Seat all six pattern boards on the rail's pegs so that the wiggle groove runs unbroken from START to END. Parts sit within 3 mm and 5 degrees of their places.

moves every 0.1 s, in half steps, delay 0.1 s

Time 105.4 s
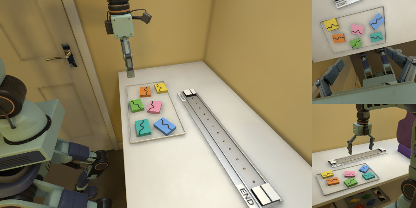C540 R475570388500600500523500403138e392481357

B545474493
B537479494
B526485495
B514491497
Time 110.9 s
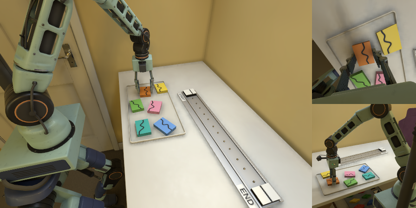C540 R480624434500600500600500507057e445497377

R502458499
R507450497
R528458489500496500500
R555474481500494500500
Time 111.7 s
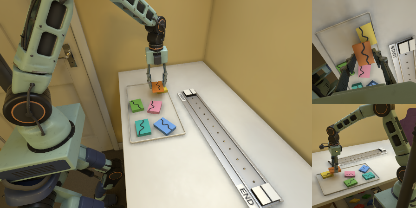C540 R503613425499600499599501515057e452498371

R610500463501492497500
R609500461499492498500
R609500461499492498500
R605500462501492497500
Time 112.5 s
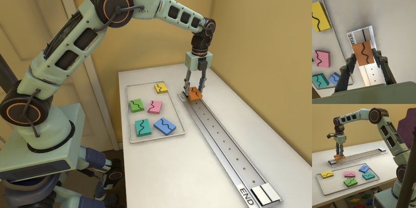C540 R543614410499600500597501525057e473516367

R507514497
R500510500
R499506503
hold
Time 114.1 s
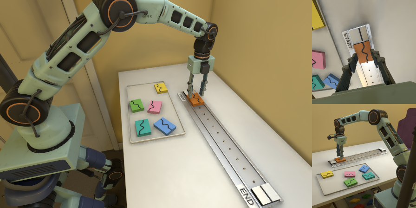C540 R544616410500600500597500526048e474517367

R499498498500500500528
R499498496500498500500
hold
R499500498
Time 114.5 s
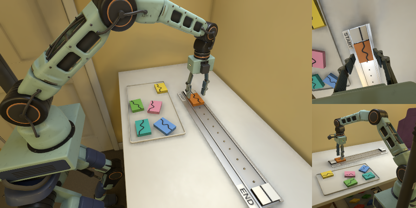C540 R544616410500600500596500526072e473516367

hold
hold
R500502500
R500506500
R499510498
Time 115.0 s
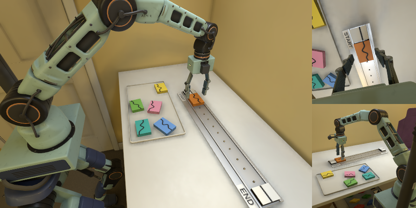C540 R544616410500600500596500526076e473516367

R499512498
R500510500
R500510500
R500510500
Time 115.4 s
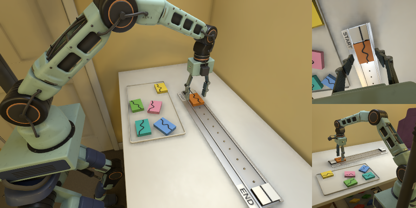C540 R544619409500600500596500526076e474517367

R500510500
R500510500
R500510500
hold
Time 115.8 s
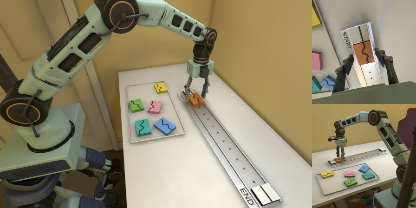C540 R544621409500600500596500526076e475518367

R500502500
R500502500502500499472
hold
hold
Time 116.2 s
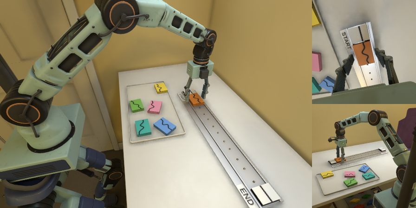C540 R544621409500600500596500526069e475518367

hold
hold
hold
hold
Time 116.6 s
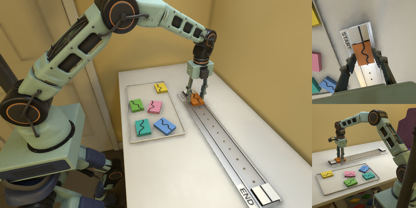C540 R544621409500600501596500526057e475518366

hold
R500488500
R500474500
R500460500
R500454500
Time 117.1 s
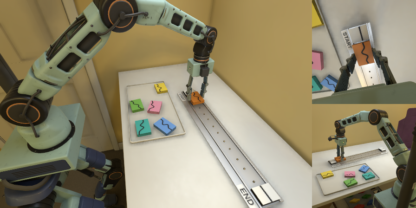C540 R544618409500600500596500526057e474517366

R501464502499500503500
R501482502
hold
R501502502
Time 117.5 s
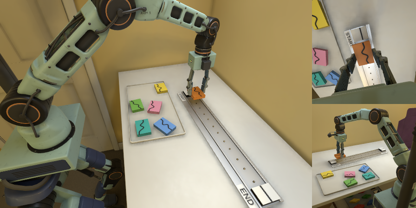C540 R544611410499600500596501526057e473515366

R501512502
R500522500
R500522500
R500512500
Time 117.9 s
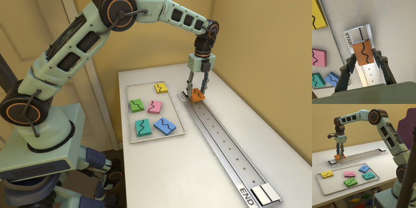C540 R544615410499600500596501526057e474517367

R500504500
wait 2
R500502500
R500506500
R499510498
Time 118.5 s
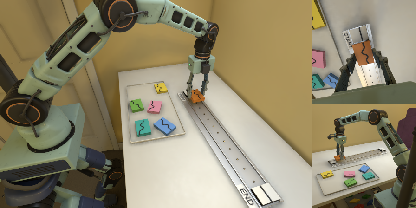C540 R544616410499600500596501526057e474517367

R500512500
R500512500
R500512500
R498510501
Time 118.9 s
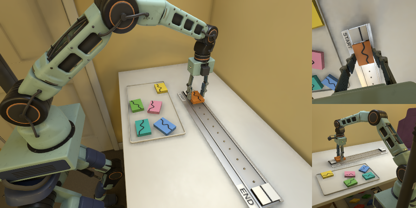C540 R544619410499600500596501526057e475518367

R499510503
R499510503
R500512500
R500510500
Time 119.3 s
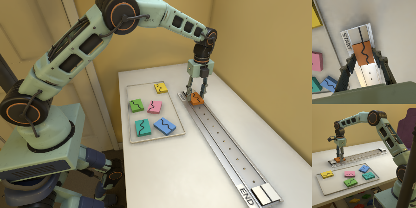C540 R544621410499600500596501526057e475519367

R500508500
R500506500
hold
hold
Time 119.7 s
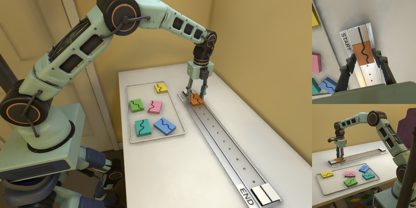C540 R544623410500600500596500526057e475519367

R500504500498500501515
hold
hold
hold
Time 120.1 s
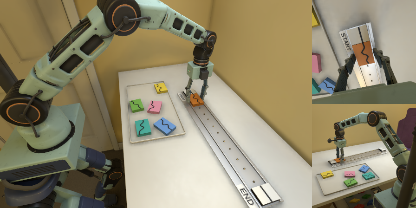C540 R544623410499600499596501526070e475519368

R500494500
R500482500502500499500
R499468498
R495460493500498500500
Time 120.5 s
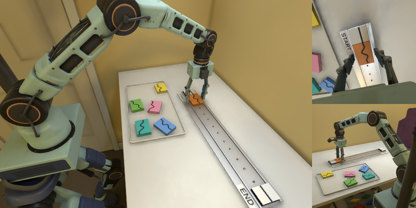C540 R544620410500600500596500526072e474517367

R484462485500494500500
R464474462500486500500
R444486438500480500503
R430496422500474500500
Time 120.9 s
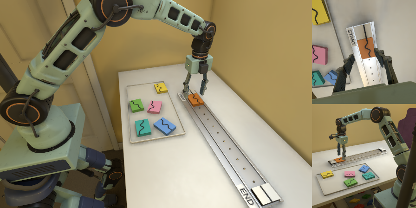C540 R538614404500600500594500534072e468508360

R420498413498470501500
R416500408498468501500
R417502410499470503500
R421506415499472503500
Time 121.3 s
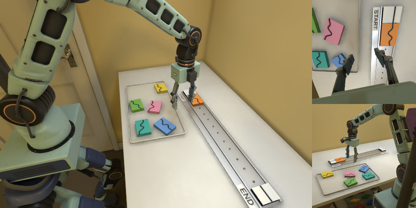C540 R523613388501600500586499551075e457497351

R428512423499474503500
R442524438499478503500
R462530457498484501500
R481524477
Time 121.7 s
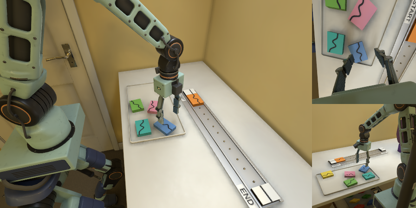C540 R506617370500600500573500568075e445489343

R493512492
R499504498501500502500
hold
hold
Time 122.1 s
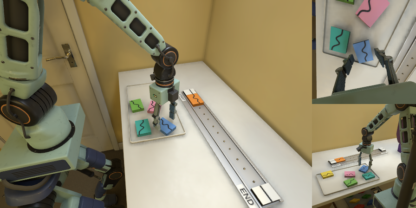C540 R504620368500600500572500570075e446489342

hold
R500502500
R498506501
R498510501498500501500
R498510501
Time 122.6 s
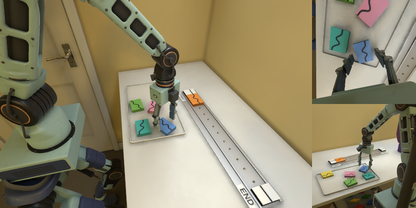C540 R504620368500600500572500570075e446490342

R498510501
R497510499
R500510500
R500510500
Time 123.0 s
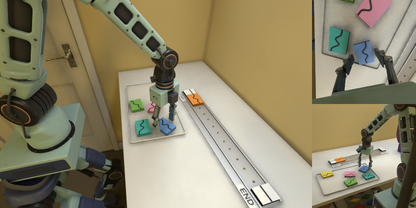C540 R504623368500600499572501570075e448491343

R500508500
hold
hold
R501500502500500500472
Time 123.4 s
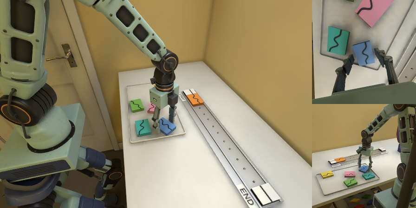C540 R504624368500600499572501570075e449491343

hold
R500500500
hold
hold
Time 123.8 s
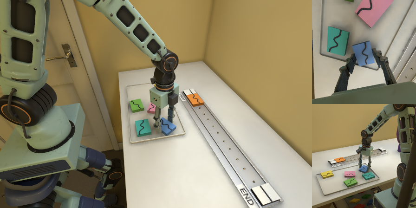C540 R504624369500600499572501570057e449491343

hold
hold
hold
R500488500
R500474500
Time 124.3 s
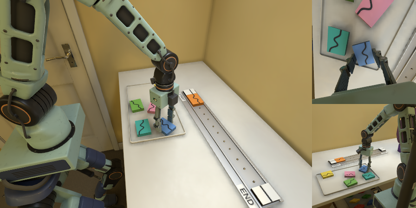C540 R504624368500600499572501570057e448491343

R502458499
R506452493
R525462480500506500500
R548478463500512500500
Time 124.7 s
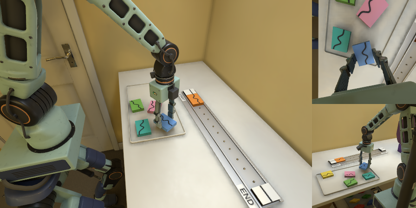C540 R504616368500600499572500570057e443488342

R572492443501516502500
R586500429501518502500
R595502423500520500500
R595500423499522498500
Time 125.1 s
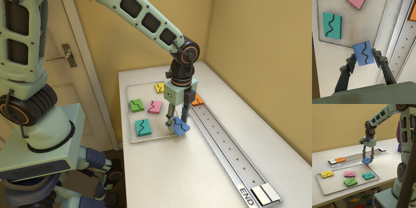C540 R521613354498600500580501560057e454494336

R597498423499522496500
R597500423500520496500
R597500423499520498500
R595500423499522498500
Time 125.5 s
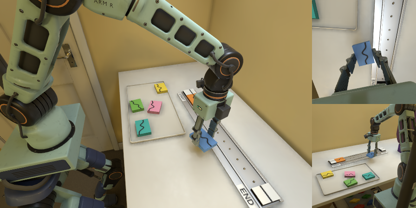C540 R540613339499600500588501548057e463502332

R596502425499522498500
R592500427499520498500
R580502435499518498500
R564502450499514496500
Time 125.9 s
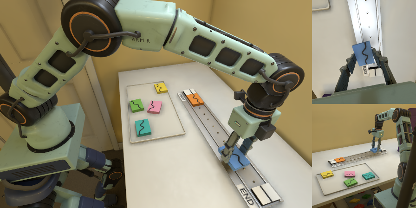C540 R562613320498600500595501531057e480523325

R540508470499508496500
R520516486499504498500
R507516495
R502510499
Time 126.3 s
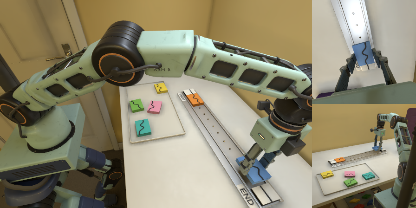C540 R570616314499600500597500526057e484531324

R500504500
hold
hold
hold
R498502501
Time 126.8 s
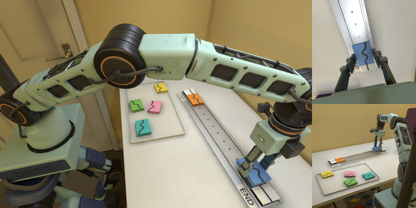C540 R570617314500600500597500526057e484531324

R496506500
R496508500
R497510499
R500510500
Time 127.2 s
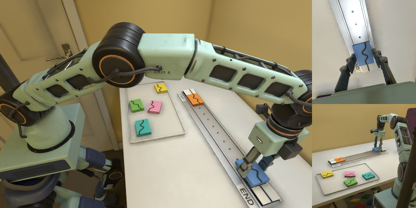C540 R569618314500600500597500526057e484530324

R500510500
R499510498
R501510497
R502512499
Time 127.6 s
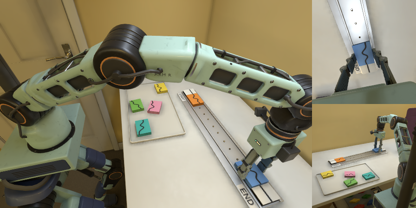C540 R569621314500600500597500526057e484531324

R500510500
R498508501
R500504500
R500504500
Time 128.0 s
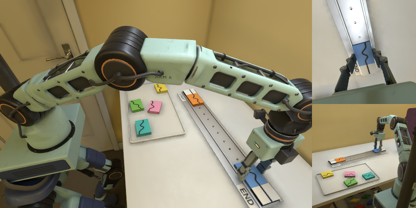C540 R569623314500600500597500526057e485532323

hold
hold
R500500500500500500500
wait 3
R500500500500500500515
hold
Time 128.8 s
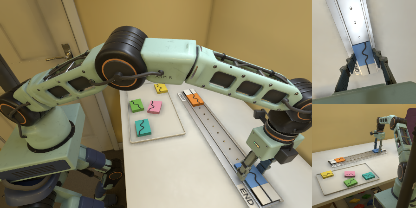C540 R569623314500600500597500526057e485532324

hold
hold
R500496500
R500486500
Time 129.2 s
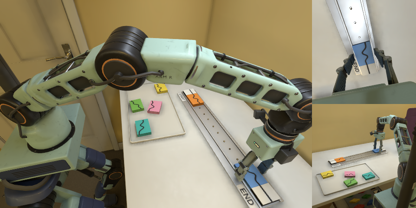C540 R569623314500600499597501526072e485532324

R498474501
R493462505
R481460512
R455472528
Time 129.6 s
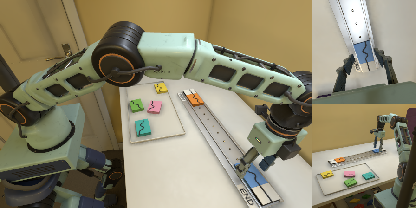C540 R568616314500600499597500526072e482526324

R429486544
R406494557500502500500
R394498564500502500503
R388500566
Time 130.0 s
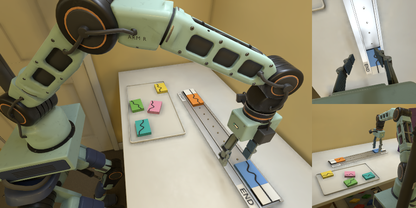C540 R554614323501600499597500525072e472512327

R386502567
R388502566501502504500
R388500566
R388500566
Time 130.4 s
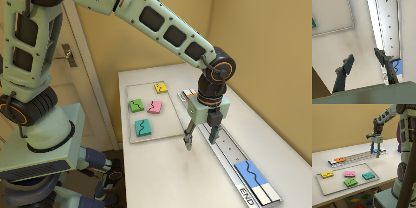C540 R527614340501600500597499524075e452493335

R390500565501502502500
R390502565
R389502563
R392504565
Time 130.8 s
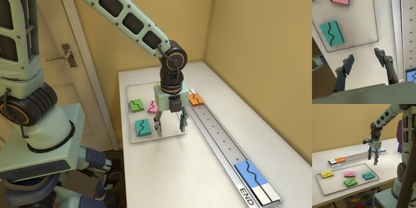C540 R506614353502600500597499523075e439487340

R400512559501502504500
R422524547
R446530533
R473524519
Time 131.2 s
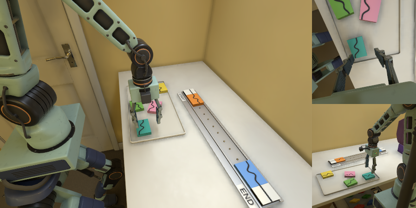C540 R484617366501600500598499522075e427483345

R490514508
hold
hold
hold
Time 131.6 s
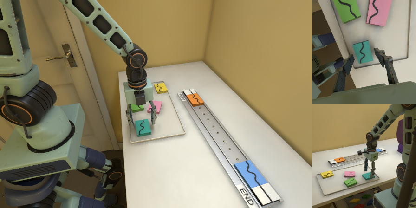C540 R481620368500600500598500522075e429483345

R499502498
R497504499
R497508499
R497510499
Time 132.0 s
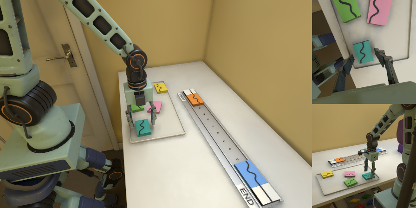C540 R481621368500600500598500522075e429483345

R499510498
R500508500
R500508500
R500508500
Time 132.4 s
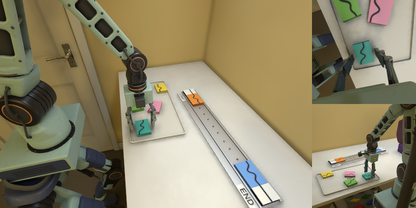C540 R481623367500600500598500522075e431484345

R500508500
hold
hold
R500500500500500500472
